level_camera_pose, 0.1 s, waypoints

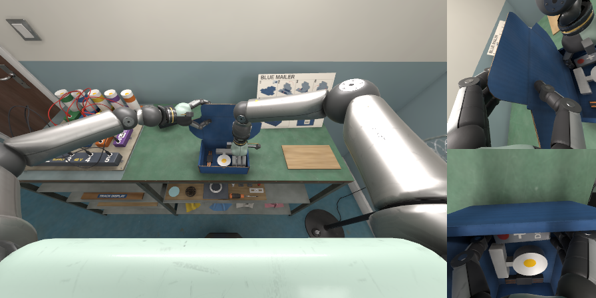R 73 661 408, 0 100 -1, 0 -1 -100, 108, tips 0 -63 145, 23 61 146, 0 62 147, -23 61 147. L -68 447 509, 84 33 43, 0 79 -61, 44, tips 0 32 145, 23 -31 146, 0 -30 147, -23 -30 147. Base. Head 0 54. Camera 680, 0 81 58, 100 0 0
R518665352500600499500499400108t500500500i500500500m500500500r500500500 L483612377584533543500579439044t500500500i500500500m500500500r500500500 B500500500 E500500

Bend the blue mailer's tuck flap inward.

R518667352500600500500500400106t500501500m500499500 L484612378584536542489585448044i500501500 B500499500 E499499
